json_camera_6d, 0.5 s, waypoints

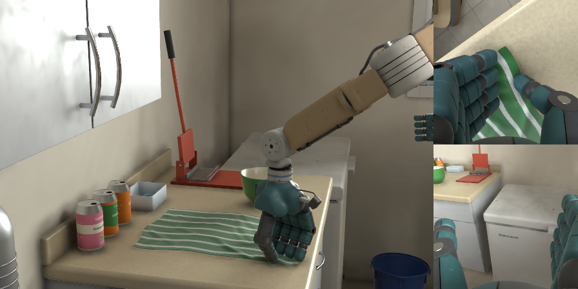R 823 -47 2282, -99 12 5, 2 -22 98, 156, tips 0 -96 181, 43 93 184, 14 93 184, -14 93 184, -43 93 184. L 152 255 1423, 2 97 24, -71 18 -68, 23, tips 0 27 180, 43 -23 183, 14 -23 183, -14 -23 183, -43 -23 183. Camera 1521, 0 -97 -23
{"right": {"position": [0.823, -0.047, 2.282], "rotation": [-0.126, -0.969, -0.211, 0.019, -0.215, 0.976], "gripper": 0.156, "thumb": [0.000, -0.096, 0.181], "index": [0.043, 0.093, 0.184], "middle": [0.014, 0.093, 0.184], "ring": [-0.014, 0.093, 0.184], "little": [-0.043, 0.093, 0.184]}, "left": {"position": [0.152, 0.255, 1.423], "rotation": [0.701, 0.158, -0.695, -0.713, 0.180, -0.678], "gripper": 0.023, "thumb": [0.000, 0.027, 0.180], "index": [0.043, -0.023, 0.183], "middle": [0.014, -0.023, 0.183], "ring": [-0.014, -0.023, 0.183], "little": [-0.043, -0.023, 0.183]}}

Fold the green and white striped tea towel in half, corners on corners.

{"right": {"position": [0.823, -0.047, 2.282], "rotation": [-0.125, -0.969, -0.212, 0.019, -0.216, 0.976], "gripper": 0.156, "thumb": [0.000, -0.096, 0.181], "index": [0.043, 0.093, 0.184], "middle": [0.014, 0.093, 0.184], "ring": [-0.014, 0.093, 0.184], "little": [-0.043, 0.093, 0.184]}, "left": {"position": [0.158, 0.255, 1.429], "rotation": [0.701, 0.157, -0.696, -0.713, 0.189, -0.676], "gripper": 0.008, "thumb": [0.000, 0.019, 0.180], "index": [0.043, -0.015, 0.183], "middle": [0.014, -0.015, 0.183], "ring": [-0.014, -0.015, 0.183], "little": [-0.043, -0.015, 0.183]}}
